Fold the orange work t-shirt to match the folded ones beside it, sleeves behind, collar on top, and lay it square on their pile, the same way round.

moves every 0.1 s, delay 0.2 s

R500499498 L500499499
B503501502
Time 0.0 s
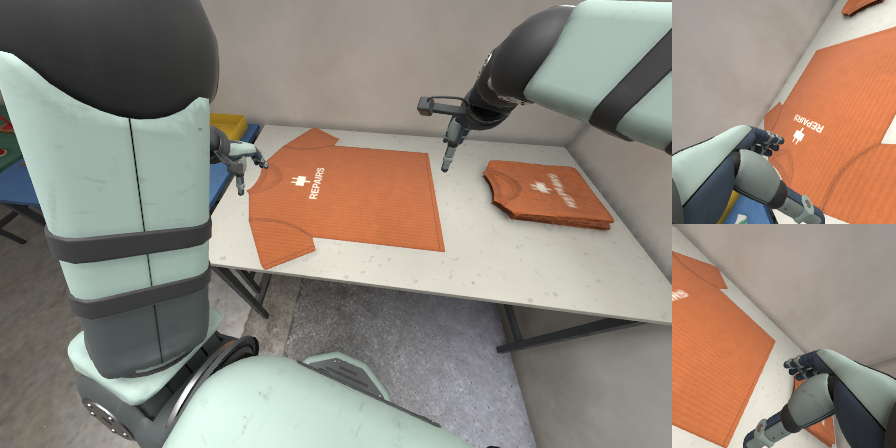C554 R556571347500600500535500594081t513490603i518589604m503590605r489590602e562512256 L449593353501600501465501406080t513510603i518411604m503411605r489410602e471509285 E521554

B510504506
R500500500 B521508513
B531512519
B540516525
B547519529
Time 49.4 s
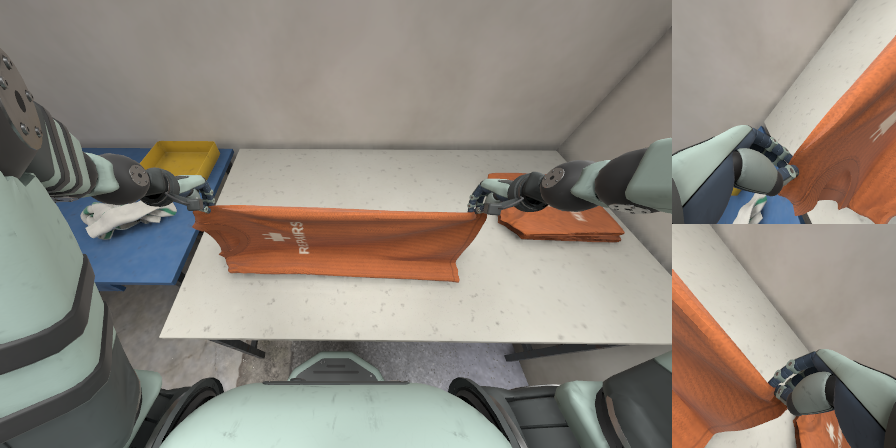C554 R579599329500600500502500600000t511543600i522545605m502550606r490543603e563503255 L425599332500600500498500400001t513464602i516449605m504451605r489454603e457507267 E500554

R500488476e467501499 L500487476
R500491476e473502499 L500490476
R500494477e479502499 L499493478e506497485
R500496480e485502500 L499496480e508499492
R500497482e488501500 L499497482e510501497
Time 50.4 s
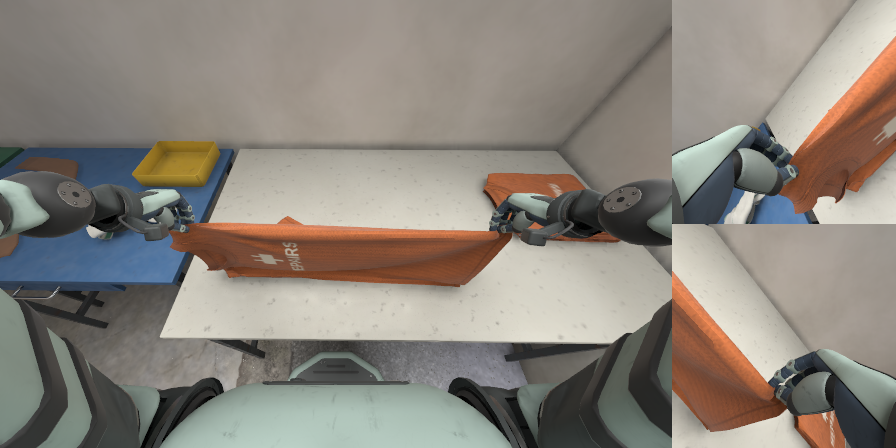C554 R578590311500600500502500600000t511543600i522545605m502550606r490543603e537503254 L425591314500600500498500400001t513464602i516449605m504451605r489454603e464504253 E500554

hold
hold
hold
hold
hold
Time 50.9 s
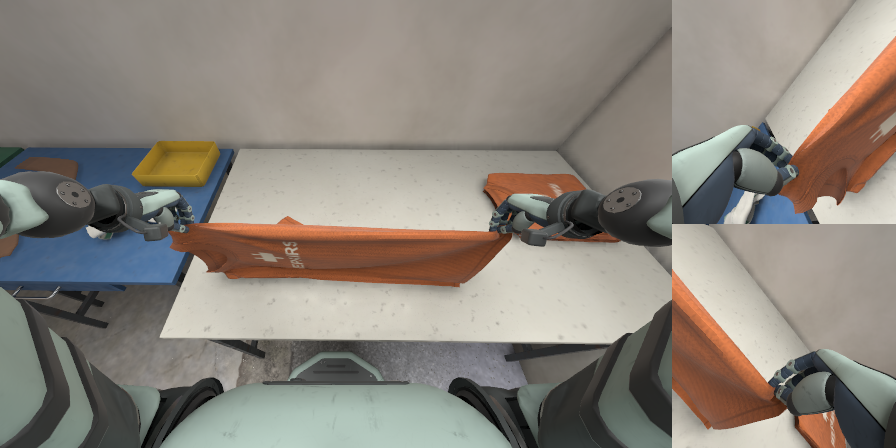C554 R578590311500600500502500600000t511543600i522545605m502550606r490543603e537503254 L425591314500600500498500400001t513464602i516449605m504451605r489454603e464504253 E500554

hold
hold
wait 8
R500503499 L500504499
R500508499 L500508499
R500511500 L500511500
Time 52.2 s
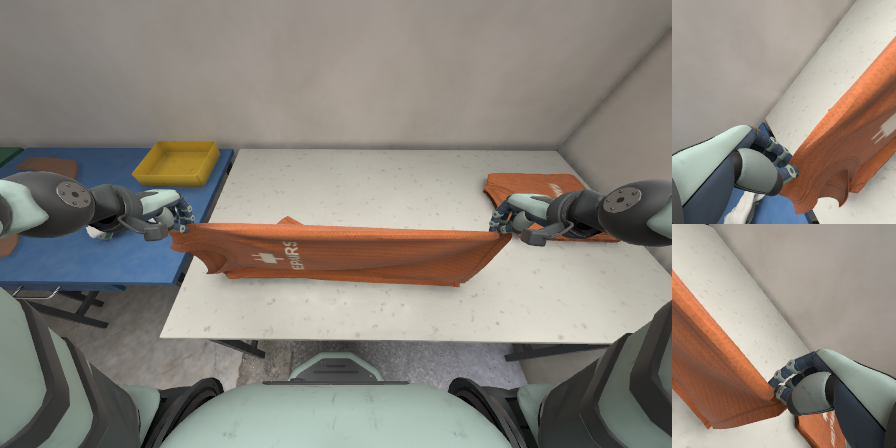C554 R578591311500600500502500600000t511543600i522545605m502550606r490543603e537503254 L425591314500600500498500400001t513464602i516449605m504451605r489454603e464504253 E500554

R500511502 L500512503
R500511505 L500511506
R500510508 L499509509
R500509511 L500508512
R501507513 L500507514
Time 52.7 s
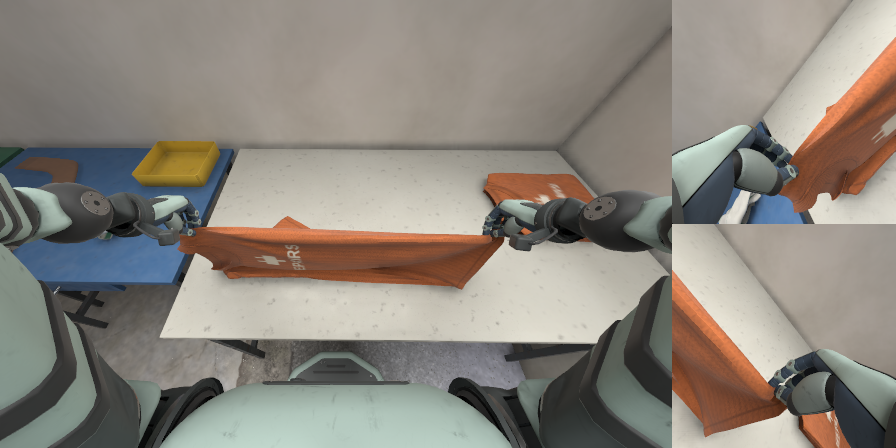C554 R578596313500600500502500600000t511543600i522545605m502550606r490543603e540504258 L425596316500600500498500400001t513464602i516449605m504451605r489454603e462505258 E500554

R501506515 L500507515
R500507516 L500506516
R500508516 L500508516
R500509516 L500509517
R500510515 L499510516
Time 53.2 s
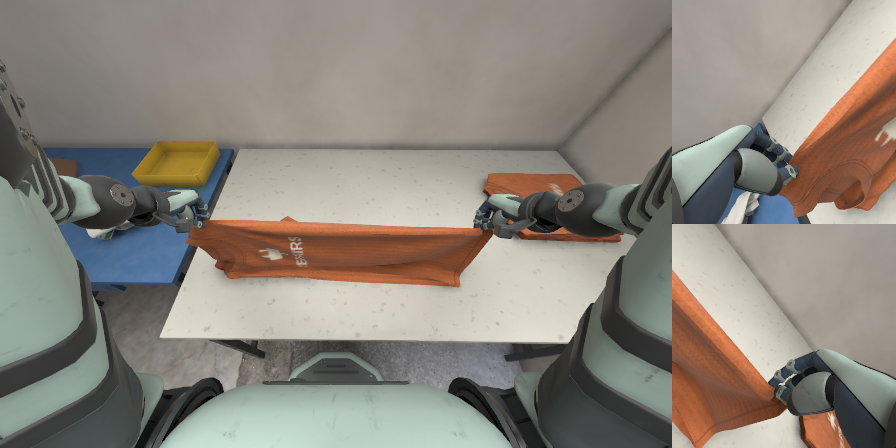C554 R579601321500600500502500600000t511543600i522545605m502550606r490543603e542506265 L425601324500600500498500400001t513464602i516449605m504451605r489454603e460507265 E500554

R500512515 L500511516
R501513514 L500513515
R500515514 L500514515
R500516513 L500516514
R500516513 L499516513
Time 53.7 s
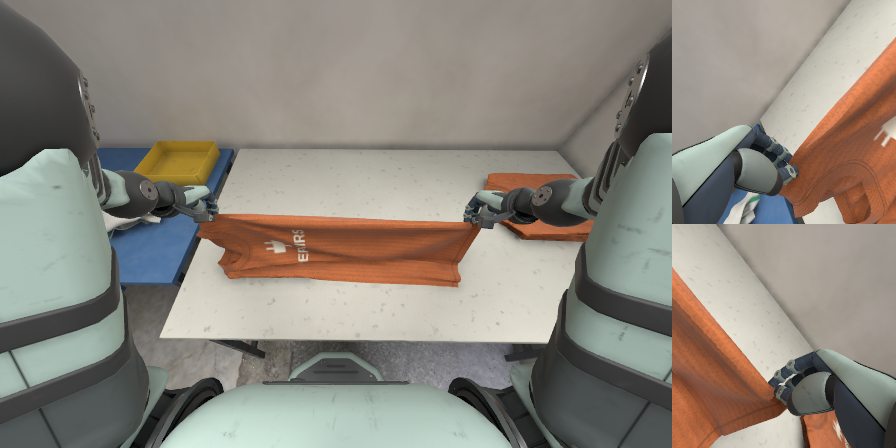C554 R579607329500600500502500600000t511543600i522545605m502550606r490543603e544510273 L425607333500600500498500400001t513464602i516449605m504451605r489454603e458511273 E500554

R500517512 L500517513
R500518511 L500517512
R501519510 L500519511
R501519509 L500520510e499517519
R500519509 L500520510
